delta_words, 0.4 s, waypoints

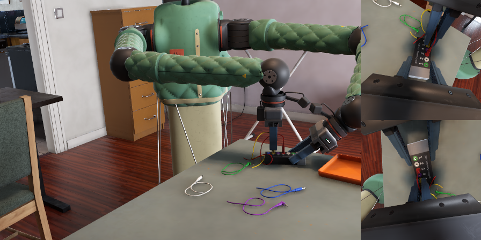R 239 432 1121, 0 100 0, -21 0 -98, 6. L 292 459 1097, -77 61 17, 21 0 98, 45. Camera 479, -2 29 96, 100 7 0

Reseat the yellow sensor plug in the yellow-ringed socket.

R down 8 near 1 tipaway 0 close 6 L down 4 away 1 tipaway 0 close 10
